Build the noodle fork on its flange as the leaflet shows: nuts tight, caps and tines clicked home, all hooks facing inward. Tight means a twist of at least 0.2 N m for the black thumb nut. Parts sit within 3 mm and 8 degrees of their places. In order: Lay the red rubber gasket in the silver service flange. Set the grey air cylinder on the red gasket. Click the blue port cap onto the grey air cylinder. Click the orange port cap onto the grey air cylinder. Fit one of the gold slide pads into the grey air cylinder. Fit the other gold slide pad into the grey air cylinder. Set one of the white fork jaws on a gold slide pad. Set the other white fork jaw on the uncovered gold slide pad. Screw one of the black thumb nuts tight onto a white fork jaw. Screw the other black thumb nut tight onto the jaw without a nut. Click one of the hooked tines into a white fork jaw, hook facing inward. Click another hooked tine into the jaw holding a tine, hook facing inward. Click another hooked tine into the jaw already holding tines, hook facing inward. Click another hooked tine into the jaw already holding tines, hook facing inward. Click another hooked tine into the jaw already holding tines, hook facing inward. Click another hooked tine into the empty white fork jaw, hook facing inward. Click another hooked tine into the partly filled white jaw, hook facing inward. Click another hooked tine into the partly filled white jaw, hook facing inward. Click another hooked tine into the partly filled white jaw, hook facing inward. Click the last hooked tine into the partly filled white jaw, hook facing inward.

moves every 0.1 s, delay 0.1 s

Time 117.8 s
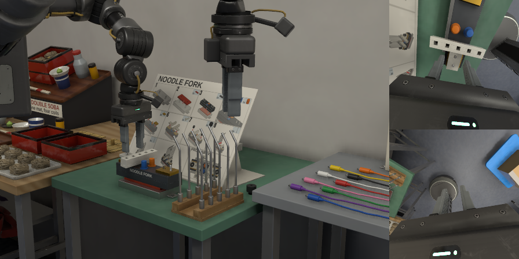C514 R514554492499600500517500401028e482473441 L455611646501600500437500422047e428513693

L514477529498483498500
L518472537498478497500
L521467543498474496500
L523465545499472496500
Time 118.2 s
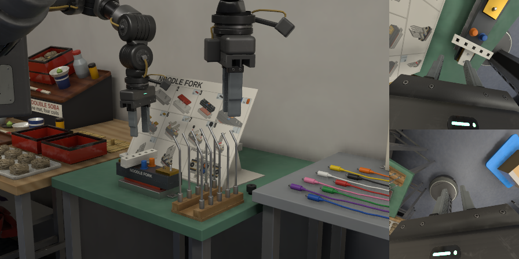C514 R514554492499600500517500401028e482473441 L461601658505600498459500409047e417507699

L524463548499470496500e479480508
L524463548500470496500e484481505
L524463548500471496500e487476502
L524463549501471495500e493475498
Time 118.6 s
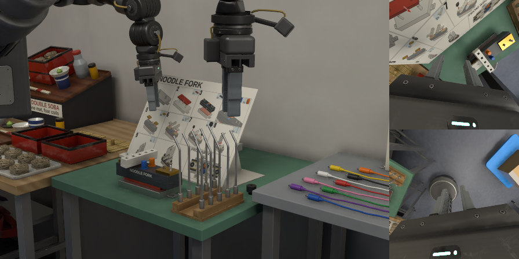C514 R514554492499600500517500401028e482474441 L471586677511599500500500400047e410499702

L524463550502471495500
L523464548502471496500e503480493
L521467542502474496500e508478490
L518472537502478497500
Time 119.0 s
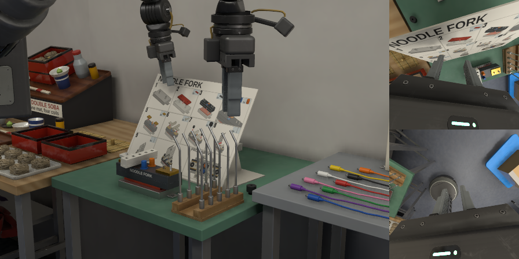C514 R514554492499600500517500401028e482474441 L480571697516599506539499408047e411490699

L513479528502484498500
L508487519502489499500
L504493510502494499500
L502497504
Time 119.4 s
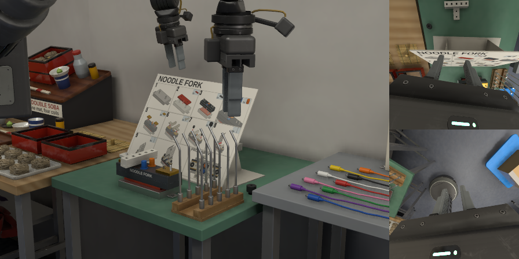C514 R514554492499600500517500401028e482474441 L485564707517598511558500419047e414487697

hold
L500500500
hold
B504500504
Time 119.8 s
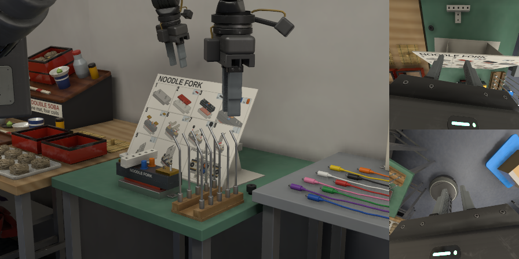C514 R514554492499600500517500401028e482474441 L485563708517598512558500419047e414487697

B515500516
B531501533
R504501504 L502503504 B545502548
R507502507 B553503557
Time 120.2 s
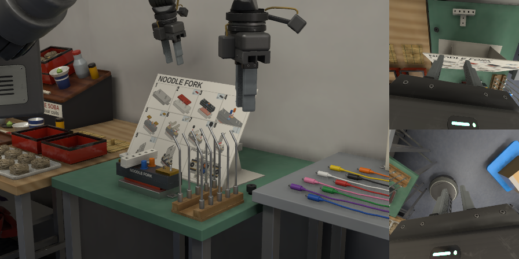C514 R528554506500600500525500403028e501474455 L481562719516598514565500424047e411487703

B555503558
B550502553
B540502541
B525501527
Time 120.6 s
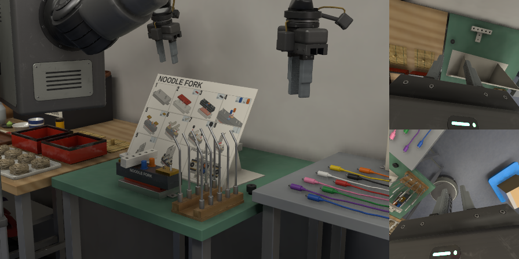C514 R553555541499600499540500408028e533473483 L474564744513598515576500435047e406487715

R496498494 B509500507
R497499494 L499497495 B501500485
B499500466
R499500496 L503498496 B500500450
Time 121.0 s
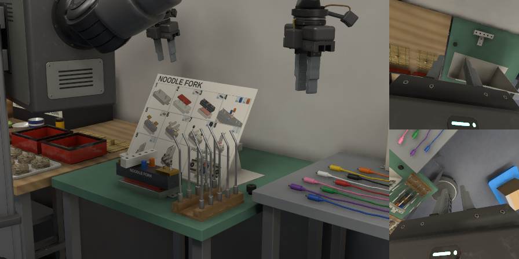C514 R553554537500600499537500407028e533474481 L480563742514598515574500433047e412487716

R502502498 B500500441
L504501500 B500500437
B500500443
B500500454
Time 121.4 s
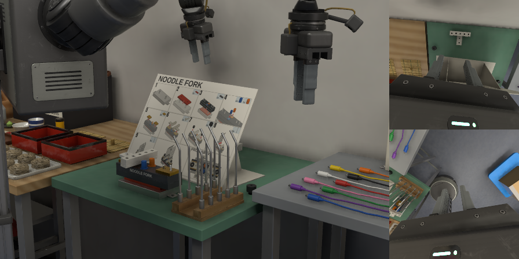C514 R547555512499600500521500402028e516474460 L511564727516598513561500421047e439487713

B500500474
L497500503
R501499504
hold
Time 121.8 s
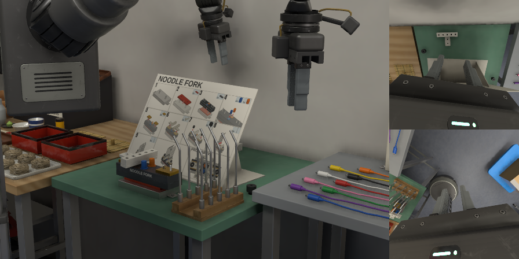C514 R544554505499600500516500401028e511474455 L517563722517598512558500418047e446487711

hold
hold
hold
hold
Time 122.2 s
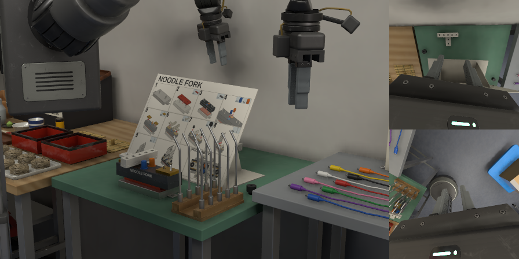C514 R544554506499600500516500401028e511474456 L517563722517598512558500418047e445487712

hold
hold
L500510502500499500500
L501520503500498500500
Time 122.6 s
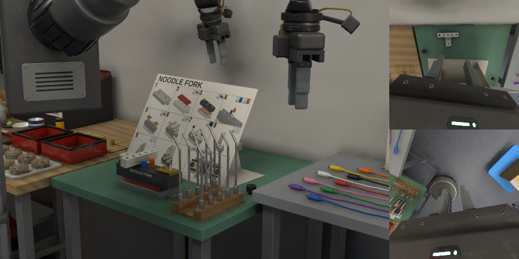C514 R544554506499600500516500401028e511474456 L517565723517598512558500419047e445488712

L502534506500496500500
L503543509500495499500
L503553511501494499500
L503559513501494499500
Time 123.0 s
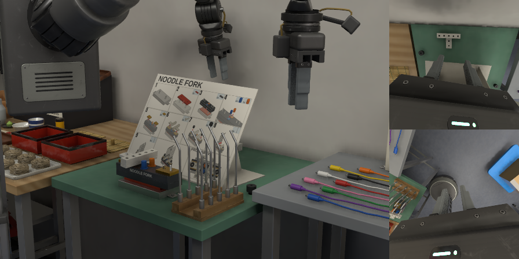C514 R544554506499600500516500401028e511474456 L518581726517598514563500423047e448497713

L503561512501494499500
L503560512501494499500
L503560511501493499500e514535494
L504559511501493498500
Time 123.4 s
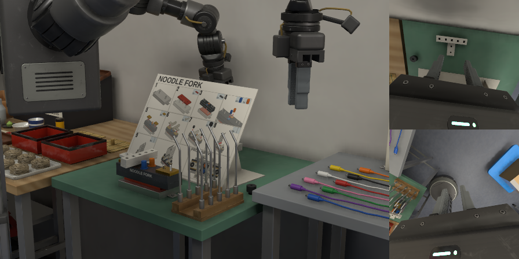C514 R544554506499600500516500401028e511474456 L519606731516597516570500429047e453512712

L503553510501494498500
L502546509501495499500
L502533507
L502523504500498499500
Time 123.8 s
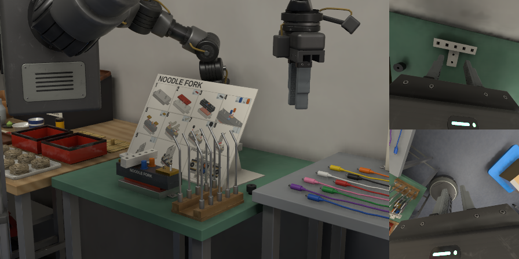C514 R544554506499600500516500401028e511474456 L520625734515597518575500434047e458526708

L502511502
hold
hold
hold
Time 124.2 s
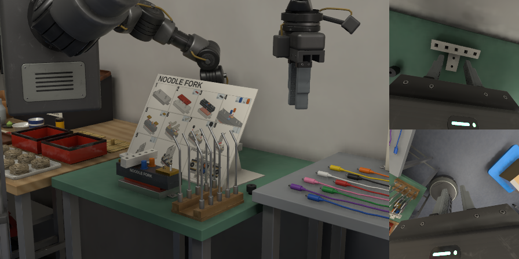C514 R544554506499600500516500401028e511474456 L521628735516597518576500435047e459528707

L500507499
L499514498
L499519498
L500519500
L500516500501500500500
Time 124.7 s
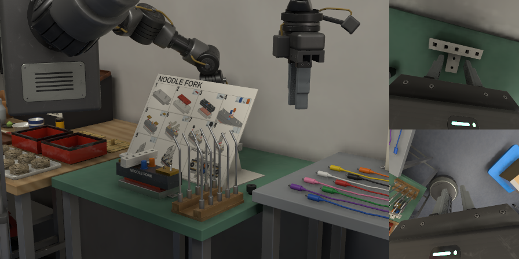C514 R544554506499600500516500401028e511474456 L521634735516597518576500435047e460533705

L500511500501500500474
L499505500
hold
hold
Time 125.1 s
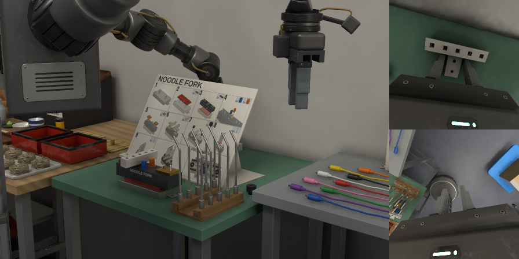C514 R544554506499600500516500401028e511474456 L521638734516597519576500435032e461535704

hold
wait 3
L500489499
L500477498
L498464494500499500500
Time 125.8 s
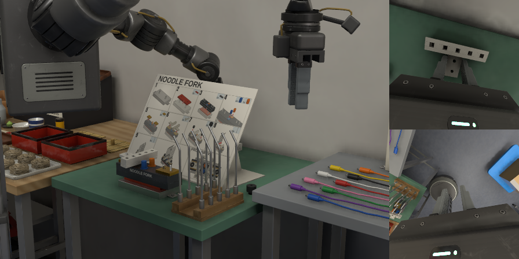C514 R544554506499600500516500401028e511474456 L521635734516597519576500435032e460532706

L496457489
L494447485
L493441482e484457514
L492437480e485457510
